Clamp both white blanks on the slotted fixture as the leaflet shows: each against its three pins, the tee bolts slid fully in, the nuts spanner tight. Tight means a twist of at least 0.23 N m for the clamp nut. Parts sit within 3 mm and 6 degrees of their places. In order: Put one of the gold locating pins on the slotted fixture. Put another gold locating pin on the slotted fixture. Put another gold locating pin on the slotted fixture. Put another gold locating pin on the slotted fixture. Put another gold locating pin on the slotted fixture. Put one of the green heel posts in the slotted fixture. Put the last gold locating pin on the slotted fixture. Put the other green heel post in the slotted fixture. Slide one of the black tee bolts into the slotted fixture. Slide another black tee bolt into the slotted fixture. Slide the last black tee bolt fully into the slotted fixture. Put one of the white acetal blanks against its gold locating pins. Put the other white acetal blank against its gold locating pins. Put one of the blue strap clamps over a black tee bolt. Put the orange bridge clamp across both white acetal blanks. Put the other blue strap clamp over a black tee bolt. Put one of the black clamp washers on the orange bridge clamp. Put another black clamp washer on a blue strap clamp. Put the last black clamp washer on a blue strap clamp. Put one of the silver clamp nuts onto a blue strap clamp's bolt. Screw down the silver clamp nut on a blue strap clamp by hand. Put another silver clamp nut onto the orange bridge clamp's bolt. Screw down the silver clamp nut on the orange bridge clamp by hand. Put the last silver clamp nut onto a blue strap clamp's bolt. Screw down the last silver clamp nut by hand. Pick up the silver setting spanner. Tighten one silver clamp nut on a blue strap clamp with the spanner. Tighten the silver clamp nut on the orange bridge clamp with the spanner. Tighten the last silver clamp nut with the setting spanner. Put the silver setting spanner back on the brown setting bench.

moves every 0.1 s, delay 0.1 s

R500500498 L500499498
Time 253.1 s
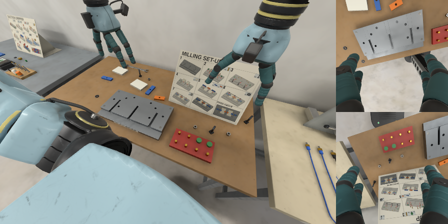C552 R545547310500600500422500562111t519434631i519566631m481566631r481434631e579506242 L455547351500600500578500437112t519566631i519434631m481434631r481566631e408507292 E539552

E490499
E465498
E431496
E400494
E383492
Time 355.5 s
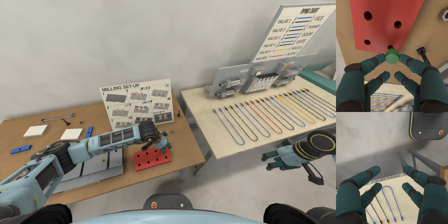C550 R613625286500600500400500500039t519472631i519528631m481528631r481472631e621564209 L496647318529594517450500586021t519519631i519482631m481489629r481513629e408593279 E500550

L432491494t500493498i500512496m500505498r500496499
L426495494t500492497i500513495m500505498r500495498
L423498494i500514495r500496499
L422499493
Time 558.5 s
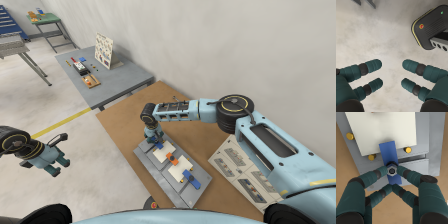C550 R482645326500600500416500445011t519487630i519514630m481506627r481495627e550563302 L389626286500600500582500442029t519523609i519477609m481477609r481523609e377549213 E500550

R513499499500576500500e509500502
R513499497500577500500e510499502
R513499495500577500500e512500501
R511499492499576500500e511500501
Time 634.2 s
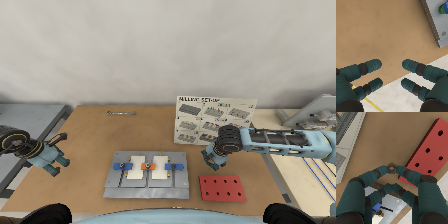C550 R549638292501600500550500414011t519486631i519514631m481506628r481494628e618559272 L389625287500600500582501442029t519523609i519477609m481477609r481523609e377549214 E500550

R429500485500474501500
R431499485500475501500
R435499486500476501500
R441499488500478501500
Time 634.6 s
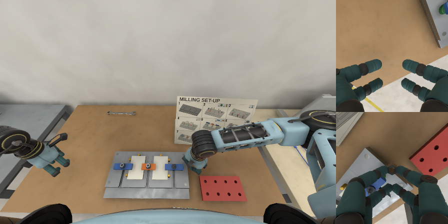C550 R527638288501600500572499431011t519486631i519514631m481506628r481494628e600564290 L389625287500600500582501442029t519523609i519477609m481477609r481523609e377549214 E500550

R449499490500481501500
R459500491500484501500
R474505493
R487510496
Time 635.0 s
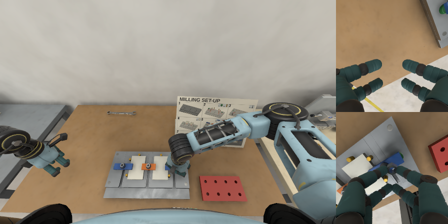C550 R510637285501600500586499448011t519486631i519514631m481506628r481494628e583567299 L389625287500600500582500442029t519523609i519477609m481477609r481523609e377549214 E500550

R496510498500498501500
hold
hold
hold
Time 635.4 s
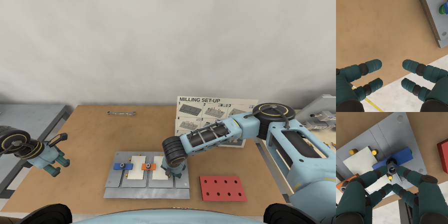C550 R506640284501600500588499453011t519486631i519514631m481506628r481494628e579568300 L389625287500600500582500442029t519523609i519477609m481477609r481523609e377549214 E500550

hold
R503501498500483501500
R505502497500469501500
R505503498500469501500
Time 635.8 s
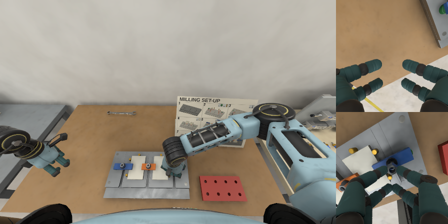C550 R506641284500600500591500459011t519486631i519514631m481506628r481494628e579568300 L389625287500600500582500442029t519523609i519477609m481477609r481523609e377549214 E500550

R504504499500480500500
R502505499
R501506499
R501507499
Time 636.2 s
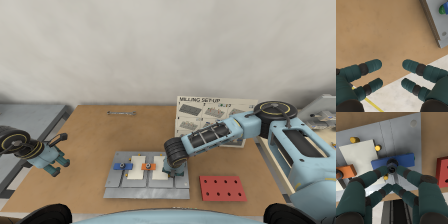C550 R507642284500600500598500481011t519486631i519514631m481506628r481494628e580567300 L389625287500600500582500442029t519523609i519477609m481477609r481523609e377549214 E500550

R501508498
hold
R501503499
hold
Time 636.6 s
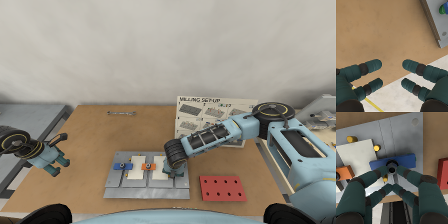C550 R507644284500600500598500481011t519486631i519514631m481506628r481494628e579568300 L389625287500600500582500442029t519523609i519477609m481477609r481523609e377549214 E500550

R501500499
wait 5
R502501499
hold
hold
hold
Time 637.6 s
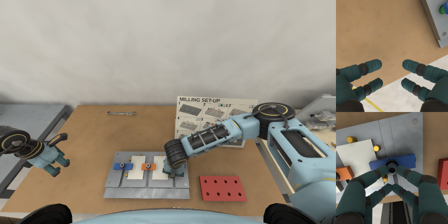C550 R507644284500600500598500481011t519486631i519514631m481506628r481494628e579568300 L389625287500600500582500442029t519523609i519477609m481477609r481523609e377549214 E500550

hold
R497500501500524500500t500511496i500483493m500491497r500508496
R493500503500548500500t500511495i500482492m500491496r500509495
R491500505500569500500m500491496
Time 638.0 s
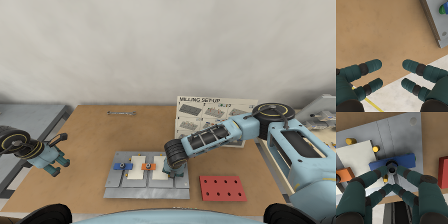C550 R507644284500600500597500477011t519487631i519514631m481506628r481494628e579568300 L389625287500600500582500442029t519523609i519477609m481477609r481523609e377549214 E500550

R492501507500577500500i500483493r500508496e497519494
R494501509500580500500
R496500511500581500500i500481491m500490495r500510495
R498500512500581500500t500512496i500480491m500489495
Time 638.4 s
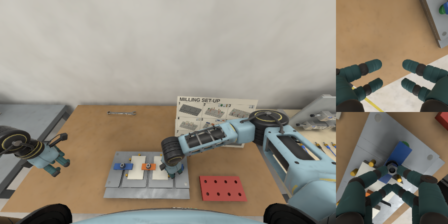C550 R504644286500600500555500416011t519487630i519514631m481506628r481494628e579574298 L389626287500600500582500442029t519523609i519477609m481477609r481523609e377549214 E500550

R501500512500581500500t500512495r500511494
R504500511500581500500
R507500510500582500500
R509500509501582500500t500511495i500481491m500490495r500510495
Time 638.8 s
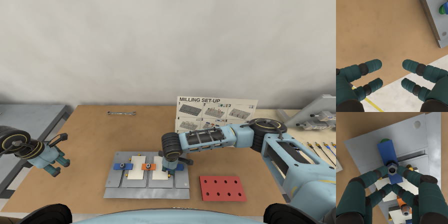C550 R504644291500600499461499408011t519487630i519514631m481505628r481494628e580581294 L389626287500600500582500442029t519523609i519477609m481477609r481523609e377549214 E500550

R511500507501581500500
R512500505500581500500
R514500503500581500500
R514500500500581500500
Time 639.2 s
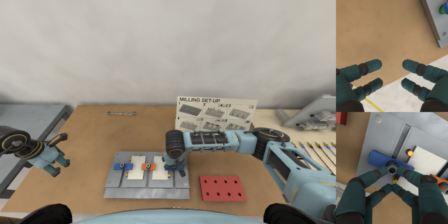C550 R507644293499600500404499471011t519487630i519514631m481505628r481494628e583587290 L389626287500600500582500442029t519523609i519477609m481477609r481523609e377549214 E500550

R514500497500581499500t500512495i500479490m500489494r500511494e510518481
R513500494500581499500e508518480
R512500492500581500500e507519478
R509500489500581500500e504521476
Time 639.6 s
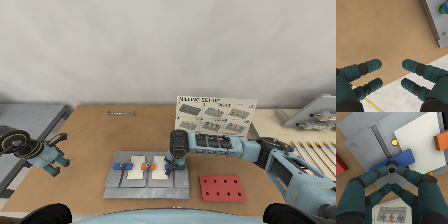C550 R511645293500600500411500545011t519487630i519514631m481505628r481494628e587593284 L389626287500600500582500442029t519523609i519477609m481477609r481523609e377549214 E500550

R507500487500581500500
R505500486500582500500
R502500486500582500500
R499500486500582499500
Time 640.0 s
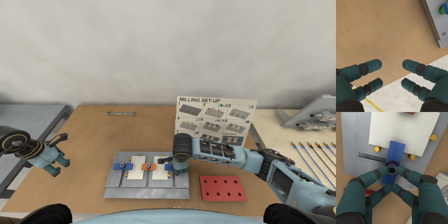C550 R513645289499600500488500599011t519487630i519514631m481505628r481494628e588599276 L389626287500600500582500442029t519523609i519477609m481477609r481523609e377549214 E500550

R497500487500577499500
R497500491500557499500
hold
R500500497501514500500
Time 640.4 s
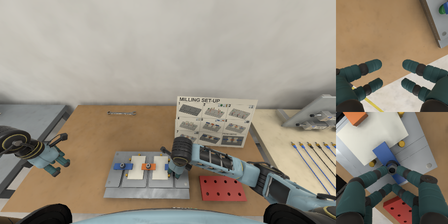C550 R512645286500600499556501583011t519487630i519514631m481505628r481494628e584607267 L389626287500600500582500442029t519523609i519477609m481477609r481523609e377549214 E500550

hold
hold
R501500499
Rt500509497i500484493m500492496r500509496
Rt500503499i500494498m500497499r500503499
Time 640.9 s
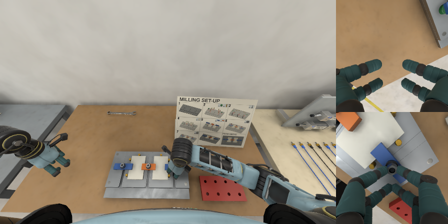C550 R512645286500600500565500576011t519487630i519514631m481506628r481494628e583609265 L389626287500600500582500442029t519523609i519477609m481477609r481523609e377549214 E500550

Rt500499500i500501500m500501500r500499500
Rt500497500i500503500m500503500r500497500
Rt500496500i500504500m500504500r500496500
hold
Rm500504500r500496500
Rt500499500m500507501r500493501
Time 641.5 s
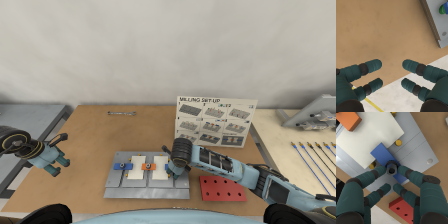C550 R512645286500600500565500576019t519482630i519518631m481509628r481490628e583609265 L389626287500600500582500442029t519523609i519477609m481477609r481523609e377549214 E500550

R501500499500496500500t500499500i500501500m500508502r500493502e502497505
R503500503500476500500m500507502r500494502
R505500506500452500500t500499501m500505502r500495502
R505500510500433500500
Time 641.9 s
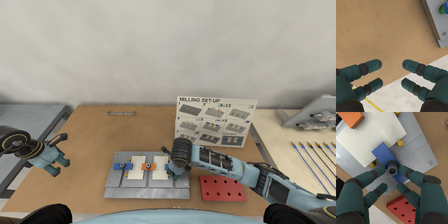C550 R512645286500600500556500583022t519481630i519520631m481517630r481483630e584608266 L389626287500600500582500442029t519523609i519477609m481477609r481523609e377549214 E500550

R504499512500423500500
R501499512500420500500
R499499512500419500500m500501500
R495499511499419500500e500474529
